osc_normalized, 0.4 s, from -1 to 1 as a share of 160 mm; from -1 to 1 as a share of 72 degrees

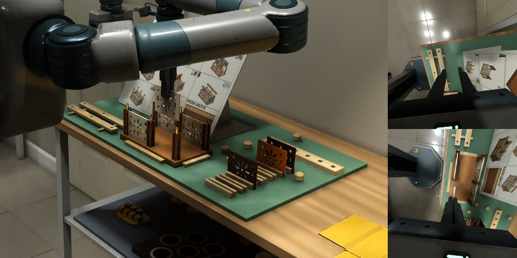R 424 -111 201, 0 0 -100, 100 -1 0, 3. L 518 265 166, 0 0 -100, 100 -1 0, 38. Camera -596 -1293 747, 64 67 -38, 74 -67 5

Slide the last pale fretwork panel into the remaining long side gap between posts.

[-0.003, 0.003, -0.010, 0.000, -0.001, 0.006, 1.00, 0.000, -0.002, 0.001, 0.000, 0.000, 0.000, 0.41]
